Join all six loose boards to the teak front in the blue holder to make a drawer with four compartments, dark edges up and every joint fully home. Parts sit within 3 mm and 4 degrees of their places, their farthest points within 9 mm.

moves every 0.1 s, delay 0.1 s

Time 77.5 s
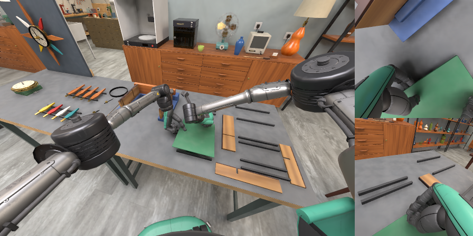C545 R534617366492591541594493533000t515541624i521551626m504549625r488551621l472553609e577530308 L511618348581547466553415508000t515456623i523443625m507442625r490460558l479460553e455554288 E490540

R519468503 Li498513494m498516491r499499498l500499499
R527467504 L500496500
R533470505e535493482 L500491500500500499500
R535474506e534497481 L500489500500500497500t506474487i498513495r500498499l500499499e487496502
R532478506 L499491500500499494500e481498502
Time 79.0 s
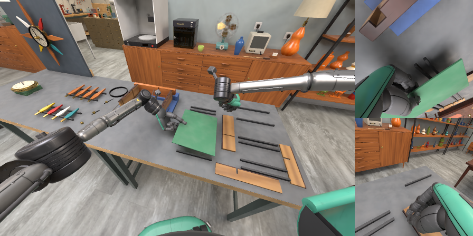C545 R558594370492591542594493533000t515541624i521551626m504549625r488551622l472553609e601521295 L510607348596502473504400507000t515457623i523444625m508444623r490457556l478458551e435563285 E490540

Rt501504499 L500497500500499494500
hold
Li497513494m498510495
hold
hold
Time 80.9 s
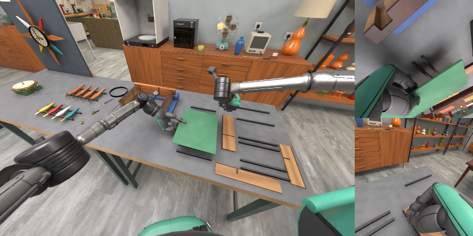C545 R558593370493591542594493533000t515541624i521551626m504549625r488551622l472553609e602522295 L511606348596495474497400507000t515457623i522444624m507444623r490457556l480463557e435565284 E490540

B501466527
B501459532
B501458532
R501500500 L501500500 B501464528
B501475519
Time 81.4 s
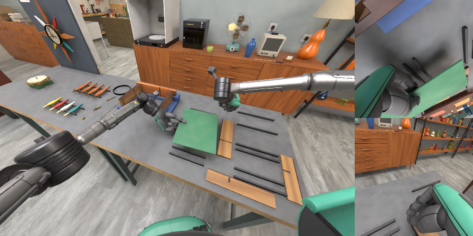C545 R557594370492591542594494533000t515541624i521551626m504549625r488551622l472553609e599522294 L510606348596496474498400507000t515457623i522444624m507444623r490457556l480463557e432565283 E490540

B500490508
hold
hold
hold
hold
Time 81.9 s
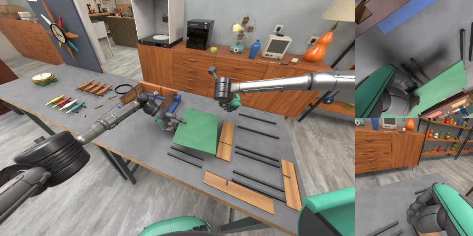C545 R558593370492591542594493533000t515541624i521551626m504549625r488551622l472553609e602522295 L511606348596496474497400507000t515457623i522444624m507444623r490457556l480463557e435565284 E490540

hold
R512498502 L493492499500496500500
R521496503t500503499e516507489 L482482497500492500500
R528494504e520510484 L474475495500488501500
R531494504 L472470494500486501500
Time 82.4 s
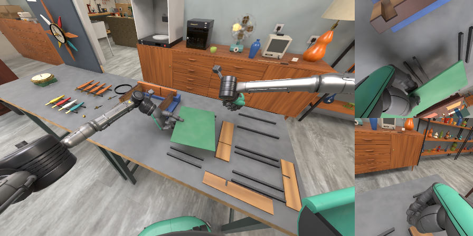C545 R564593371492591542594493533000t515541624i521551626m504549625r488551622l472553609e604523292 L506601348598496482498400507000t515457623i522444624m507444623r490457556l480463557e426566281 E490540

R529495504 L471468495500486501500
R522498503 L471470494500486501500
R511498503 L470472495500485500500
R503499501 L470475494500486500500
L470482494500486500500
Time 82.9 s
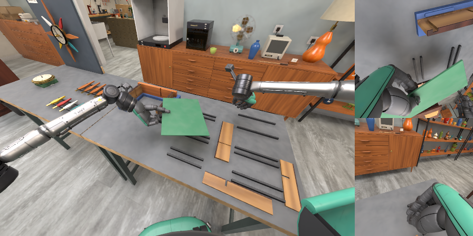C544 R575592373492591542594493533000t515541624i521551626m504549625r488551622l472553609e611526286 L488585346599499512498400506000t514457623i522444624m507444623r490457556l480463557e399561267 E490540

L471488494500485501500
L471495494500485501500
L472499495500486500500
Rt501504499 L471502495500486500500
L471503495500486501500
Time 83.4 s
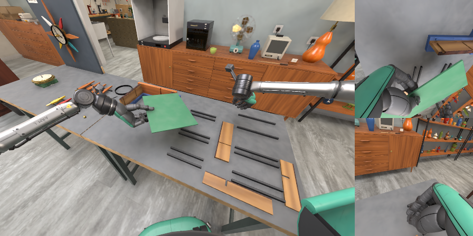C544 R575592373492591542594493533000t515541624i521551626m504549625r488551622l472553609e611526286 L472583344592500539498400505000t514457623i522444624m507444623r490457556l480463557e386557253 E490540

L472505495500485501500
L472505495500485501500
L472506495500485501500
L472509495500485501500
L472513495500485501500
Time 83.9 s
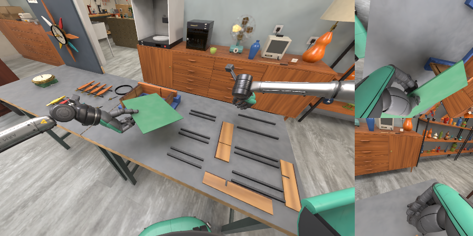C544 R575592373492591542594493533000t515541624i521551626m504549625r488551622l472553609e611526286 L456586343577502563499400505000t514457623i522444624m507444623r490457556l480463557e379553240 E490540

Rt501503499 L472518495500485501500
L472523495500485501500
L472527495500485501500
L473530496500485501500
L473531496500485501500
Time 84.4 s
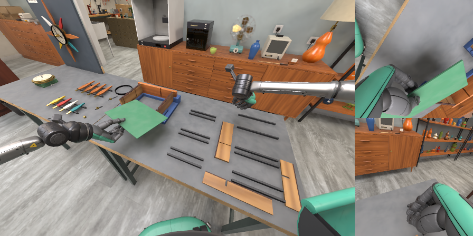C544 R575592373492591542594493533000t515541624i521551626m504549625r488551622l472553609e611526286 L441599341557504582500400505000t514457623i522444624m507444623r490457556l480463557e376552231 E490540

L474531497500486501500
L477529499500487501500
L486523505500490501500
L493517509500493500500
L500512511
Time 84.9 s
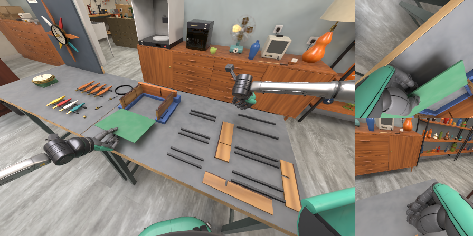C544 R575592373492591542594493533000t515541624i521551626m504549625r488551622l472553609e611526286 L431612342540504591500400505000t514457623i522444624m507444623r490457556l480463557e377556229 E490540

L503507510
L503502506
hold
hold
hold
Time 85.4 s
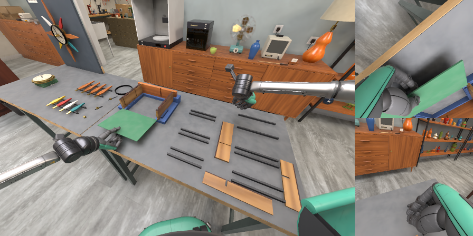C544 R575592373492591542594493533000t515541624i521551626m504549625r488551622l472553609e611526286 L431615345539504592500400505000t514457623i522444624m507444623r490457556l480463557e379560232 E490540

hold
L499500500
R499500500 L498500500
R498499500
R499499500
hold
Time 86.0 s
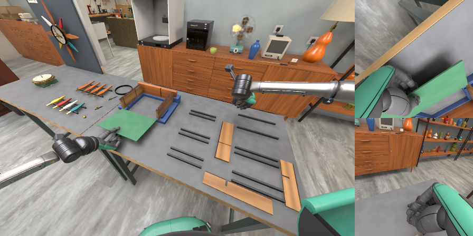C544 R574592373492591542594493533000t515541624i521551626m504549625r488551622l472553609e611526286 L431615345538505592500400505000t514457623i522444624m507444623r490457556l480463557e379560232 E490540

hold
L500498500501500500500
L501498501502500500500
hold
L501499500
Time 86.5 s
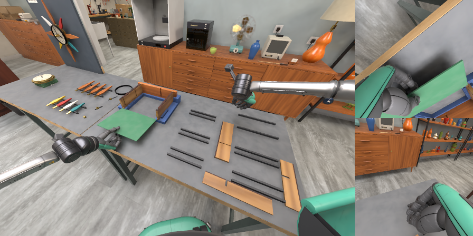C544 R575592374492591542594493533000t515541624i521551626m504549625r488551622l472553609e611526286 L431615345539503592500400503000t514457623i522444624m507444623r490457556l480463557e379560232 E490540

hold
hold
Ri500498499 L500500500501500499500
L500500501
Rt500503499 L501500502
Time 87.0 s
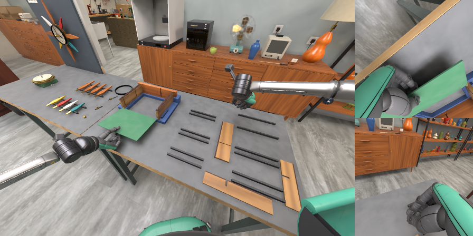C544 R575592374492591542594493533000t515541624i521551626m504549625r488551622l472553609e611526286 L431615346539503592499400503000t514457623i522444624m507444623r490457556l480463557e379560232 E490540

L502499503
L502500504500501499500e499499505
L502500504e499499506
R500500500 L501500504e500501504
Ri499497499 L502498504e502501504
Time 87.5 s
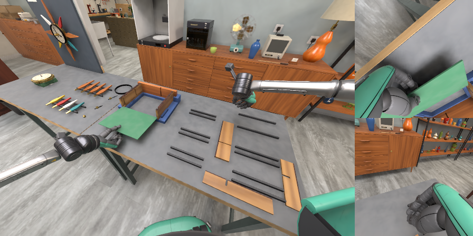C545 R575591373492591542594493533000t515541624i522551626m504549625r488551622l472553609e611526286 L432614347539502592498400503000t514457623i522444624m507444623r490457556l480463557e379559233 E490540

Rt501504499 L502499504
hold
L501500502
hold
L500500500
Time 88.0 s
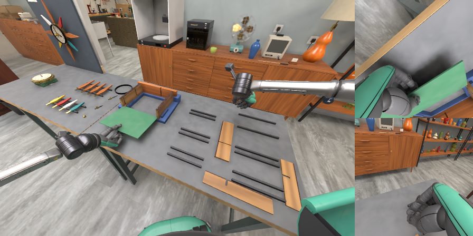C545 R575591373492591542594493533000t515542624i521552626m504550625r488551622l472553609e611526286 L432614348539502592498400503000t514457623i522444624m507444623r490457556l480463557e380560234 E490540

Rt501503499i500497499
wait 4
L502499502498499501500
L503500504495499503500
L504500506493499503500
L504500506493499503500
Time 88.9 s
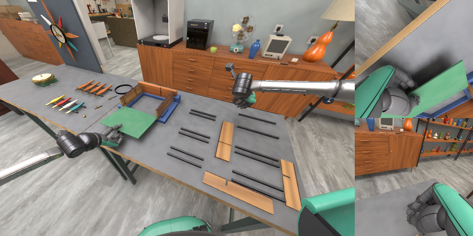C545 R575591373492590542594493533000t515541624i521551626m504550625r488551622l472553609e611526286 L433615349538507592501400508000t514457623i522444624m507444623r490457556l480463557e381560237 E490540

L505500507493500503500
L505500509493500503500
L505500511493500503500
L506500512493500503500
L507500515493500503500
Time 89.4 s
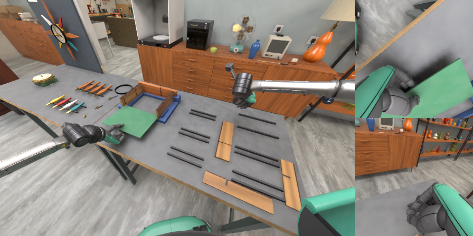C545 R575591373492590542594493533000t515541624i521551626m504550625r488551622l472553609e611526286 L434616351537520591506402520000t514456622i522443624m507443623r490457556l480463557e382560242 E490540

L508500517493500503500
L510500519493500503500
L511501521493500502500
L511501522494500502500
L511500523495500502500
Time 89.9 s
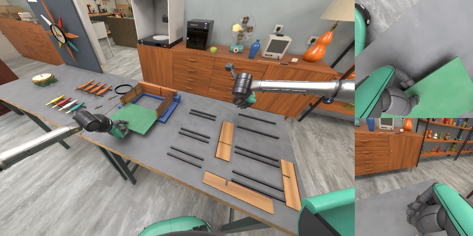C545 R575591373492590542594493533000t515541624i521551626m504550625r488551622l472553609e611526286 L437617360535535587511406533000t514455622i522442625m507442624r490457556l480463557e390562255 E490540

L512499523497500501500
L511500523498500501500
L511500523
L511500523499500501500
L511500523
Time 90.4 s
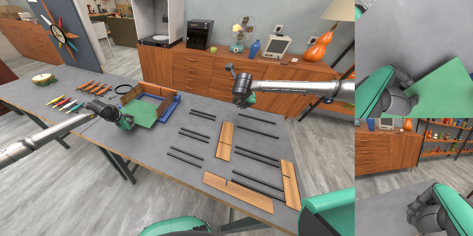C545 R575591373492590542594493533000t515541624i521551626m504550625r488551622l472553609e611526286 L442618371534540585513408538000t514455622i522442625m507441624r490457556l480463557e398563266 E490540

L511500523
L511500522
L511500522
L511500523
L511500522
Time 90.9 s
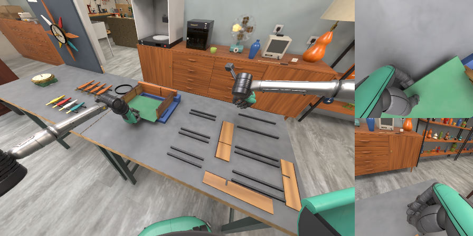C545 R575591373492590542594493533000t515541624i521551626m504550625r488551622l472553609e611526286 L447618382534540585513409538000t514455622i522442625m507441624r490457556l480463557e409562275 E490540

L510500521
L510500520
L509500518
L508500515
L505500509
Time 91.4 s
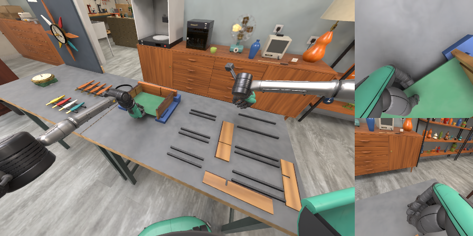C545 R575591373492590542594493533000t515541624i521551626m504550625r488551622l472553609e611526286 L451618392534540585514409538000t514455622i522442625m507441624r490457556l480463557e420561281 E490540

L503500504
hold
hold
hold
L503500503
L503500504
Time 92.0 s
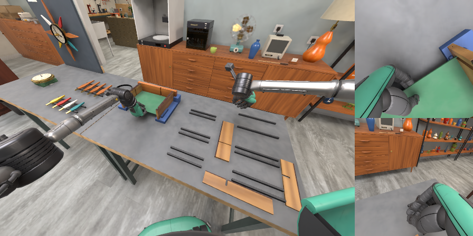C545 R575591373492590542594493533000t515541624i521551626m504550625r488551622l472553609e611526286 L451618393534540585514408538000t514455622i522442625m507441624r490457556l480463557e421560282 E490540

L504500505
L504500506
L505500507500501499500
L501501501500500500500
L501501500500500500500
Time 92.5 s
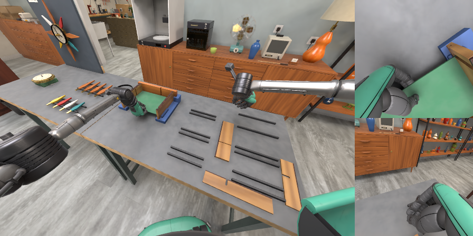C544 R575591373492590542594493533000t515541624i521551626m504550625r488551622l472553609e611526286 L451617394534540585513408538000t514453621i522441625m507441625r490457556l480463557e422560283 E490540

hold
hold
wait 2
L503501501t503479490i498514495m499512495l500501501
L502500501t501491496i499506498m499505498
Lt500501500i500499500m499500500l500499500
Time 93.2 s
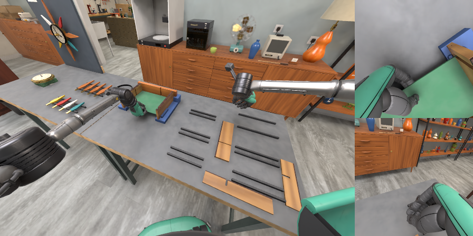C545 R575591373492590542594493533000t515541624i521551626m504550625r488551622l472553609e611526286 L451617394534540585513408538000t514454621i522441625m508440625r490457556l480464557e422560283 E490540

L502500500t500501500m500499500l500499499
L500501494t500502500i500499500m500498500
L496501487t500502500i500498500
L490498478l501500500
L487491473i500499500
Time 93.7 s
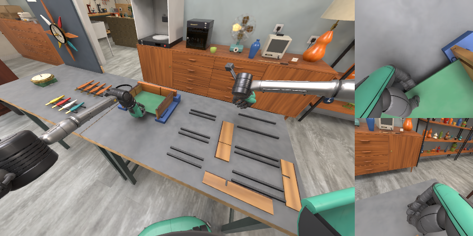C545 R574591373492591542594493533000t515541624i521551626m504550625r488551622l472553609e611526286 L450617388534541585513409538004t514457622i522438625m507438625r490457556l479463557e414561278 E490540

L489474476t500501500i500502500m500501500r500500501
L492459483t500505501r500501502l500500501
L495455488t500507502i501501500r500504504l500499501
L496459491t501508502r500502503
L497467493t501506502r500503504l500499501
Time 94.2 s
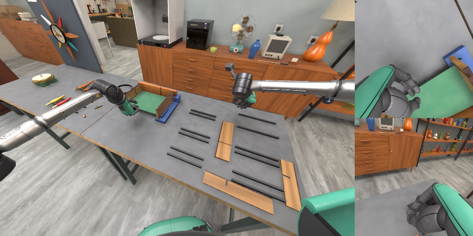C545 R575591373492590542594493533000t515541624i521551626m504550625r488551622l472553609e611526286 L446599379534541585513409538009t514463623i523439626m507439625r490460559l479462558e401556272 E490540

L498476495m499500500r500500506
L499487497t500502501
Lt500501500l500499501
Lt500501500r500500502
hold
hold
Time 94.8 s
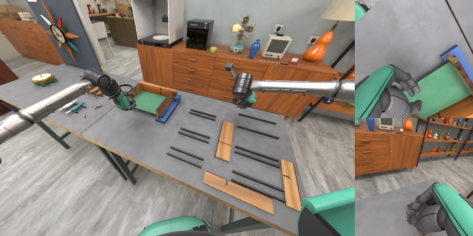C545 R575591373492591542594493533000t515541624i521551626m504550625r488551622l472553609e611526286 L445593377534541585513409538013t515468624i523439626m506439625r490460566l479461559e399554271 E490540

hold
hold
hold
L501500500
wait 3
B500502498
B502508489
B504516477
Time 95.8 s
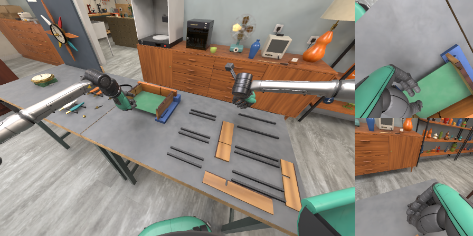C545 R574591373492591542594493533000t515541624i521551626m504550625r488551622l472553609e610526285 L445593377534541585513409538013t515468624i523439626m506439625r490460566l479461559e399554272 E490540

B507525464
B509533454
L497500500 B511540444
B513545436
B515549430
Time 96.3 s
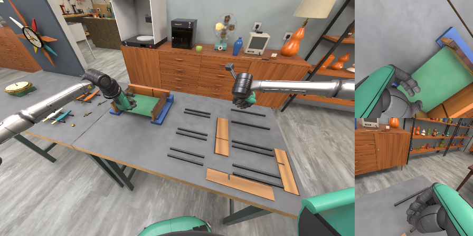C545 R574591373492590542594493533000t515541624i521551626m504550625r488551622l472553609e610526283 L445593378534541585513409538013t515468624i523439626m506439625r490460566l479461559e398554274 E490540

B516551425
B516553423
B517553423
B516552425
B515550428
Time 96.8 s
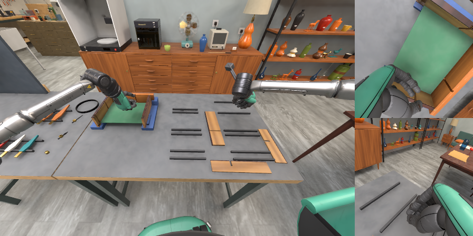C544 R575591373492590542594493533000t515541624i521551626m504550625r488551622l472553609e610526283 L445592378534540585513409538013t515468624i523439626m506439625r490460566l479461559e398554275 E490540

B513546434
B512540442
B510533451
B507526462
B505519474
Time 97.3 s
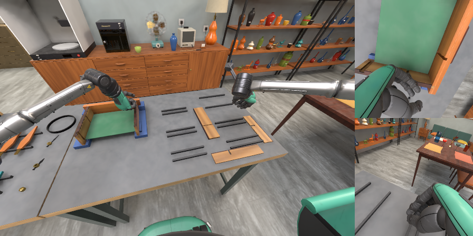C545 R575591373492590542594493533000t515541624i521551626m504550625r488551622l472553609e612526286 L445593378534540585513409538013t515468624i523439626m506439625r490460566l479461559e400554271 E490540

B502510486
hold
hold
hold
hold
